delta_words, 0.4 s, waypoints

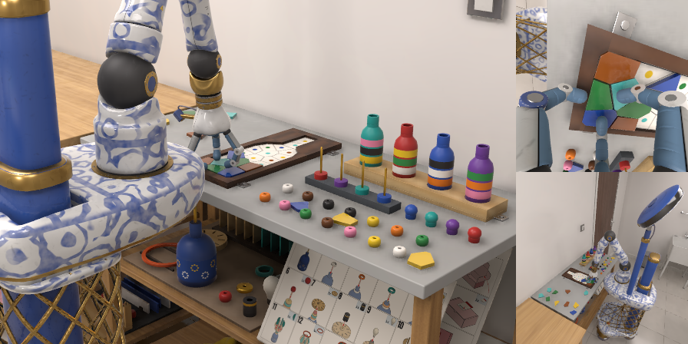R -97 685 1794, 9 99 6, 86 -10 50, 46, tips 0 -31 133, 27 15 132, -27 15 133. Base. Camera 708, 0 36 93, 100 0 0

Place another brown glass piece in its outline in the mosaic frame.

R left 80 up 15 away 115 cw 23 tipleft 3 open 1t500500500i500500500m499500500 B500500500
